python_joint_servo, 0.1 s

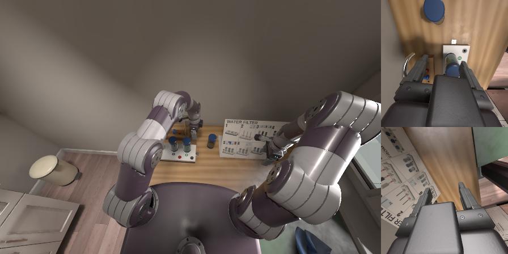R joints 33 12 35 108 0 25 69, 329 -365 280, 0 0 -100, -98 22 0, 68. L joints -21 46 24 71 9 39 -86, 502 0 219, -1 -9 -100, -99 17 0, 80. Torso joints 871. Base. Camera 16 3 938, 59 4 -81, 7 -100 0
right.servo_j([0.583, 0.205, 0.604, 1.890, 0.005, 0.437, 1.202])
right.gripper.move(0.068)
left.servo_j([-0.359, 0.798, 0.412, 1.238, 0.150, 0.677, -1.498])
left.gripper.move(0.080)
torso.move(0.871)
base.move(0.000, 0.000, 0.000)

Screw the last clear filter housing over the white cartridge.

right.servo_j([0.584, 0.206, 0.604, 1.890, 0.006, 0.437, 1.200])
left.servo_j([-0.422, 0.874, 0.372, 1.157, 0.169, 0.687, -1.246])
